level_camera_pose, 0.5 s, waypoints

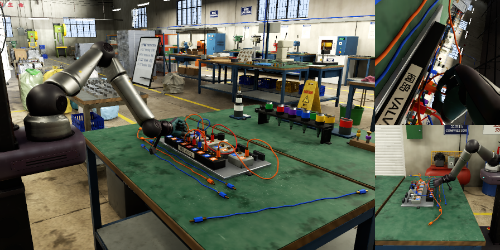R 14 421 1329, 91 31 26, -26 -2 96, 0, tips 17 40 106, 18 56 109, 7 45 62, -10 43 56, -22 41 51. Base. Camera 510, 0 27 96, 100 0 0
R504605582591531526474498596000t500500500i500500500m500500500r500500500l500500500 B500500500

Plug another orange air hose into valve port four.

R503609581591533525473501596000t505524480i506471477 B499500500
